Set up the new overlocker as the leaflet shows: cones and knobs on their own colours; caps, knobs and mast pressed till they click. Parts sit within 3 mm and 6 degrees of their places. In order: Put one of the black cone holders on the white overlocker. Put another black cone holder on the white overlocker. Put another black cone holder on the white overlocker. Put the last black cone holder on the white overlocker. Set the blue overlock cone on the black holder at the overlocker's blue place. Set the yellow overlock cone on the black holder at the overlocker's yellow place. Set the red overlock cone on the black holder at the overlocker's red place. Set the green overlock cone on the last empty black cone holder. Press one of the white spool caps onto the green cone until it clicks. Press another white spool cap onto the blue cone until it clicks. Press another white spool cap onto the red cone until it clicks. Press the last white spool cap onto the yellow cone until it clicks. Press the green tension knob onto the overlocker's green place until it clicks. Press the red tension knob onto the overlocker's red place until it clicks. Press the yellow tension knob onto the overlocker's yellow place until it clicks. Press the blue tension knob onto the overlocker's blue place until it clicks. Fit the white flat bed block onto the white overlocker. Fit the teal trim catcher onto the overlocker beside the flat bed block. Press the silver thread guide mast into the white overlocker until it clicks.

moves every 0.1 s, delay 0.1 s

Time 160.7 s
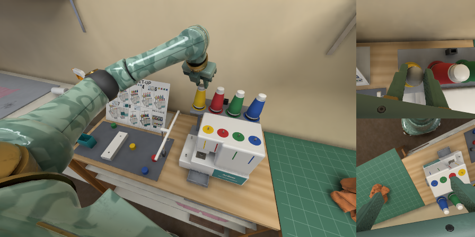C544 R558504273500600500413500549110e595480219 L522575378529586543584499446027e440552338 E530545

L500505499
L500502500
L500499500
L500497499
L500496499
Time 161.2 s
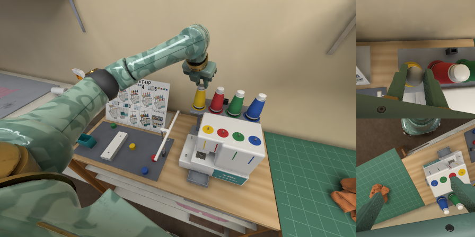C544 R557504273500600500413500549110e594480218 L522575377528587542584499445027e441552338 E530545

hold
hold
L500496499500500499515
hold
hold
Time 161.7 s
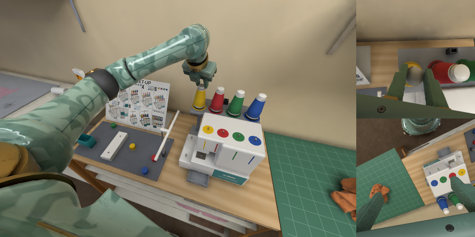C544 R557504273500600500413500549110e594480218 L522575377528586542584499445029e441552338 E530545

hold
L498500499
L490492495
L480485492500499500500
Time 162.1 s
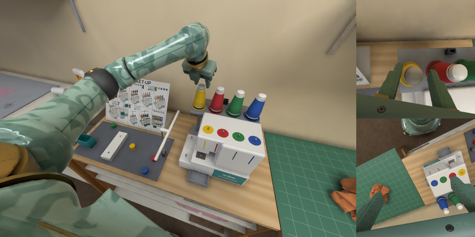C544 R557504273500600500413500549110e594480218 L522574377529586542584499445042e440552338 E530545

L467495497500495501500
L457511504500491501500
L452521508500489500500
L450523509500489500500
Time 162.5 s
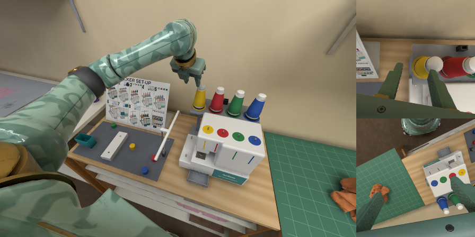C544 R558504273500600500413500549110e594480219 L509572376525586544587499452042e429550337 E530545

L450523508500490501500
L451522508500490501500
L451522508499490500500
L450523508499490500500
